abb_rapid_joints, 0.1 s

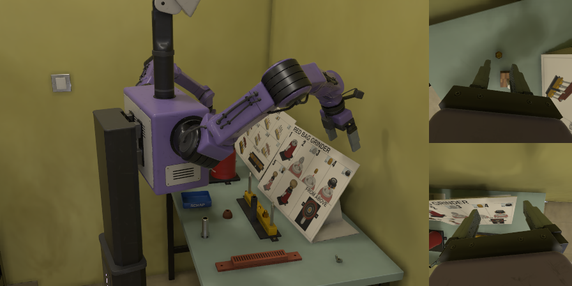R joints 152 39 34 106 96 63 27, 567 -229 334, 44 1 -90, 3 -100 0, 94. L joints 134 63 2 73 104 52 32, 480 648 87, 14 18 -97, 82 -57 1, 42. Torso joints 841. Base. Camera -346 -1210 814, 40 84 -36, 91 -42 1
T_ROB_R: MoveAbsJ [151.9,38.8,33.6,106.0,95.7,63.3,27.0], vmax, fine, tool0;
T_ROB_R: g_MoveTo 94.0;
T_ROB_L: MoveAbsJ [133.8,62.5,2.0,73.0,103.9,51.9,31.6], vmax, fine, tool0;
T_ROB_L: g_MoveTo 42.4;
Set_torso [841.1];
Set_base [0.0,0.0,0.0];

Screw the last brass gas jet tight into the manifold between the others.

T_ROB_L: MoveAbsJ [124.3,61.7,7.4,67.0,107.4,52.0,32.0], vmax, fine, tool0;
